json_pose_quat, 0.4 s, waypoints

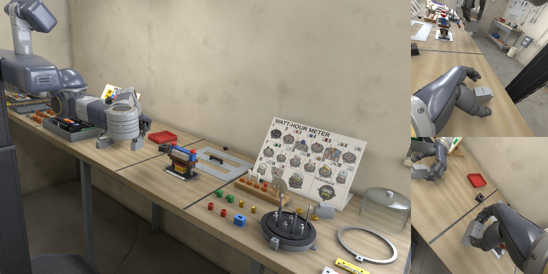R 378 -229 162, -1 -1 -100, 94 34 -1, 39, tips 15 17 124, 24 71 126, 6 70 125, -11 43 56, -22 42 51. L 417 88 47, -79 3 -61, 3 100 0, 80, tips 15 1 125, 24 -94 125, 6 -94 125, -10 -40 66, -21 -39 60. Base. Camera -463 -1237 658, 75 56 -34, 62 -78 9
{"right": {"position": [0.378, -0.229, 0.162], "rotation": [0.001, -0.572, -0.820, 0.004], "gripper": 0.039, "thumb": [0.015, 0.017, 0.124], "index": [0.024, 0.071, 0.126], "middle": [0.006, 0.070, 0.125], "ring": [-0.011, 0.043, 0.056], "little": [-0.022, 0.042, 0.051]}, "left": {"position": [0.417, 0.088, 0.047], "rotation": [0.443, -0.015, -0.896, -0.007], "gripper": 0.080, "thumb": [0.015, 0.001, 0.125], "index": [0.024, -0.094, 0.125], "middle": [0.006, -0.094, 0.125], "ring": [-0.010, -0.040, 0.066], "little": [-0.021, -0.039, 0.060]}, "base": [0.000, 0.000, 0.000]}

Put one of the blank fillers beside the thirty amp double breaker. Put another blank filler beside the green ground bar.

{"right": {"gripper": 0.024, "thumb": [0.017, 0.039, 0.120], "index": [0.022, 0.061, 0.123], "middle": [0.006, 0.060, 0.121], "little": [-0.021, 0.041, 0.052]}, "left": {"position": [0.415, 0.088, 0.095], "rotation": [0.277, 0.057, -0.959, 0.016], "thumb": [0.015, 0.000, 0.124], "middle": [0.006, -0.095, 0.125]}}
